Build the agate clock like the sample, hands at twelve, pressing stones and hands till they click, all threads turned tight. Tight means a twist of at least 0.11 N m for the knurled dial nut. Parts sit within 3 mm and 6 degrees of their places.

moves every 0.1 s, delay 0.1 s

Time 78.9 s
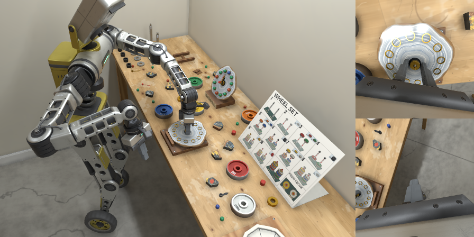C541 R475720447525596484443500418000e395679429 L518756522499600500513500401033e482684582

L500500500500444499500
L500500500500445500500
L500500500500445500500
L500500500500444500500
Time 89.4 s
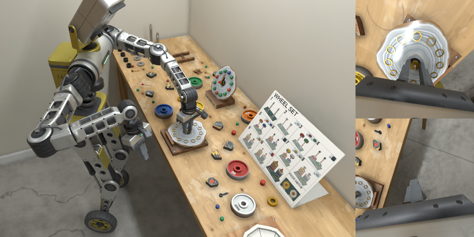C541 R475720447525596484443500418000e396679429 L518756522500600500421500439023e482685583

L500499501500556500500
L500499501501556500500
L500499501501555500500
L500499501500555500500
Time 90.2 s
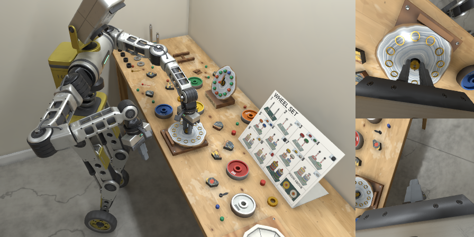C541 R475720447525596484443500418000e396679429 L518756522500600500444500583023e482686583

L500499500500555500500
L500499500500556500500
L500499500500556500500
L500499500500555500500
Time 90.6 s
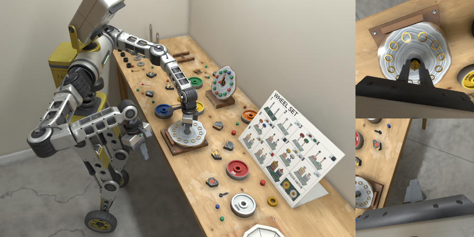C541 R475720447525596484443500418000e396679429 L518756522500600500522500598023e482687583

L500499500501552500500
L500499500500533500500
L500499500500513500500
hold
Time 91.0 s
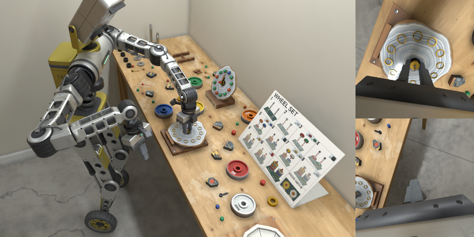C541 R475720447525596484443500418000e396679429 L518756522500600500572500569023e482687583

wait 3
L500498500
hold
hold
L500498500500500500510
hold
hold
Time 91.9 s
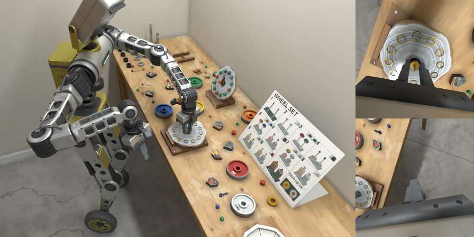C541 R475720447525596484443500418000e396679429 L518756522500600500573500568033e482687583

hold
L499500500500488500500
L499500500500466500500
L500500500500450500500
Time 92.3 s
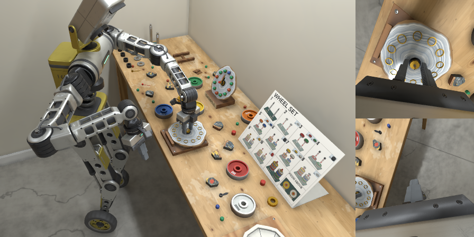C541 R475720447525596484443500418000e396679429 L518755522500600500569500573033e482686583

L500500500500445500500
L500500500500444500500
L500500500500444500500e500495498
L500500500500445500500
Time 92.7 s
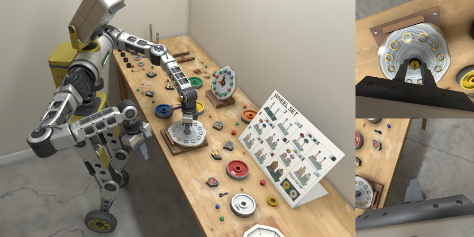C541 R475720447525596484443500418000e396679429 L518755522500600500499500600033e482686583

L500500500500445499500
L500501500500444499500
L501500500500444500500
L500500500500445500500
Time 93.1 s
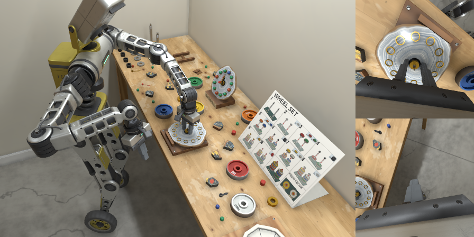C541 R475720447525596484443500418000e396679429 L518755522500600500427500568033e482685583

L500500500500445500500
L500500500500444500500
L500500500500444499500
L500500500500444499500
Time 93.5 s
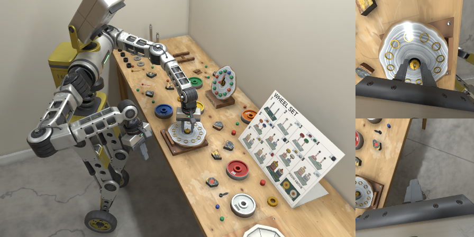C541 R475720447525596484443500418000e396679429 L518755522499600500400499493033e482685582

L500500501500445500500
L500500501500445500500
L500500500500444499500
L500500500500444499500
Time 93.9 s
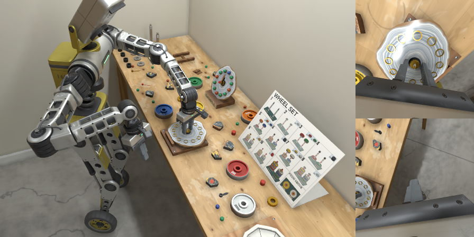C541 R475720447525596484443500418000e396679429 L518755522499600500436500423033e482684583

L500500500500444500500
L500500500500444500500
L500500499500445500500
L500499500500445499500
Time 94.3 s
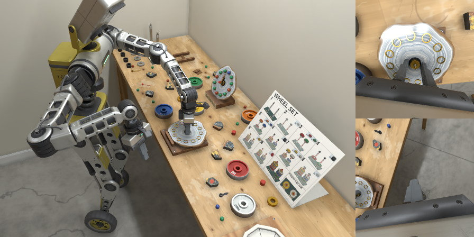C541 R475720447525596484443500418000e396679429 L518755522500600500513500401033e482684582

L500500500500444499500
L500500500500444500500
L500500500500445500500
L500500500500445500500
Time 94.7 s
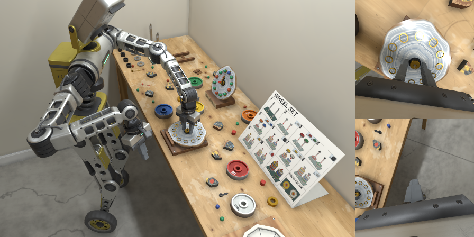C541 R475720447525596484443500418000e396679429 L518755522500600500581500441033e482683582

L500500500500444500500
L500500500500456500500
L500500500500478500500
hold
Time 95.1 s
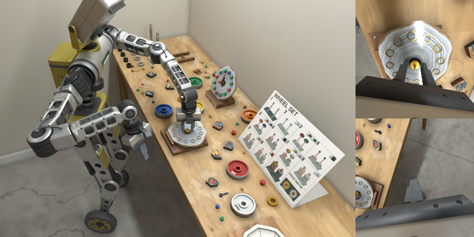C541 R475720447525596484443500418000e396679429 L518755522500600500599500513033e482683582

hold
hold
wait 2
L499501500
hold
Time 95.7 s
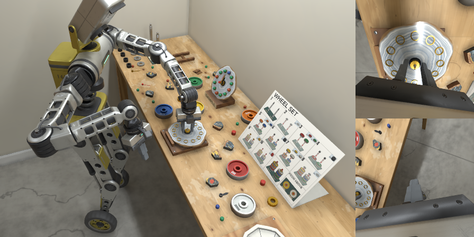C541 R475720447525596484443500418000e396679429 L518755522499600500598501518033e482683582

hold
hold
L501500500500500500486
hold
L500500500
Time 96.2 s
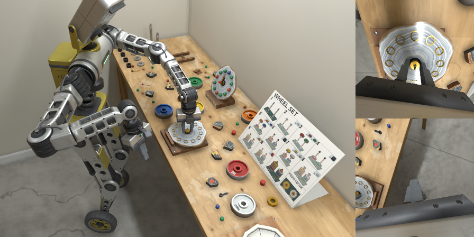C541 R475720447525596484443500418000e396679429 L518756522499600500598500518023e482683582

hold
L499500500500512500500
L499500500500534500500
L500500500500550500500
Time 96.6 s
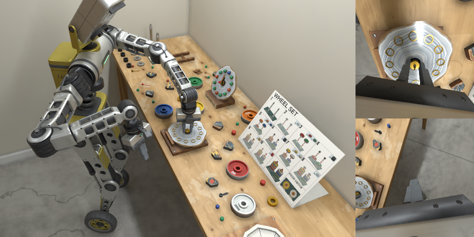C541 R475720447525596484443500418000e396679429 L518756522500600500600500505023e482683582

L500500500500555500500
L500500500500555500500
L499500500500555501500
L499500500500555501500
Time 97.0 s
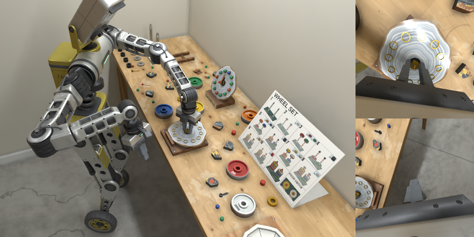C541 R475720447525596484443500418000e396679429 L518756522500600500573500432023e482684582

L499500500500556500500
L500500500500556500500
L500500500500555500500
L500500501500555500500
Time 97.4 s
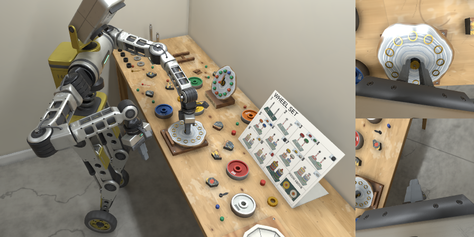C541 R475720447525596484443500418000e396679429 L518756522500600500501500400023e482684583

L500500501500556500500
L500500501501556500500
L500500501501555500500
L500500501501555501500
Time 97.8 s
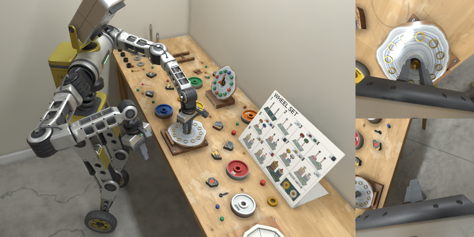C541 R475720447525596484443500418000e395679429 L518756522500600500428500431023e482685583

L500500501500556501500
L500500501500556500500
L500500501500555500500
L500500501500555500500
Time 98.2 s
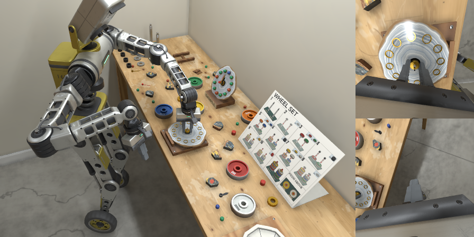C541 R475720447525596484443500418000e396679429 L518756522500600500400500495023e482685583

L500499501501556500500
L500499501501556500500
L500499501500555500500
L500499501500555501500
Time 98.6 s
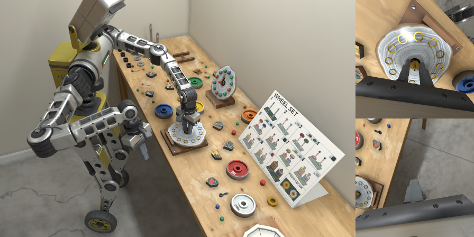C541 R475720447525596484443500418000e396679429 L518756522500600500435500576023e482686583

L500499501501556501500
L500499501501556500500
L500499501500555500500
L500499501500555500500
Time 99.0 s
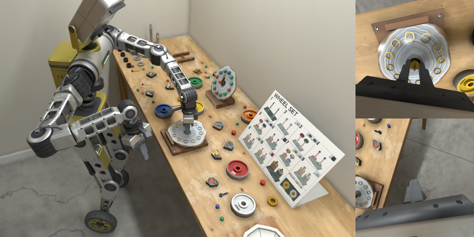C541 R475720447525596484443500418000e396679429 L518756522500600500510500599023e482686583

L500499500500555500500
L500499500501543500500
L500499500501522500500
hold
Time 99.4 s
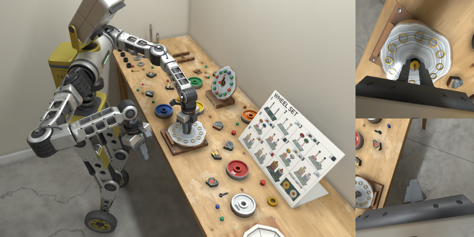C541 R475720447525596484443500418000e396679429 L518756522500600500571500571023e482687583

L500499500500501500500
hold
hold
L500499500500500500510
hold
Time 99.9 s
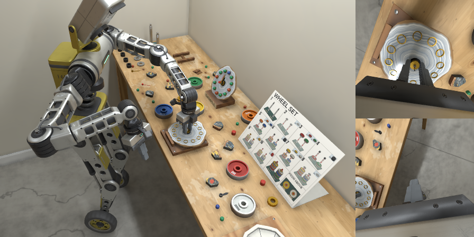C541 R475720447525596484443500418000e396679429 L518756522500600500572500569023e482687583

hold
hold
L500500500500487500500
L500500500500466500500
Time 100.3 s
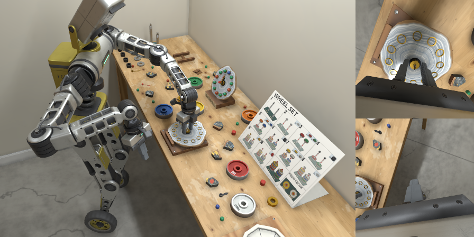C541 R475720447525596484443500418000e396679429 L518756522500600500572500569033e482687583

L500500500500451500500
L500500500500445499500
L500500500500444499500
L500500501500445500500
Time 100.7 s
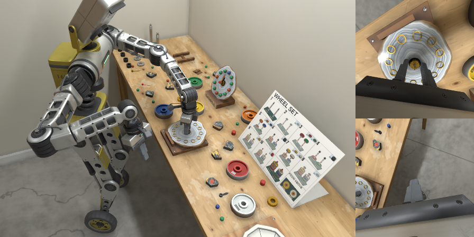C541 R475720447525596484443500418000e396679429 L518756522500600500518500598033e482686583

L500500500500445500500
L500500500500444500500
L500500500500444499500e500495501
L500500500500445499500
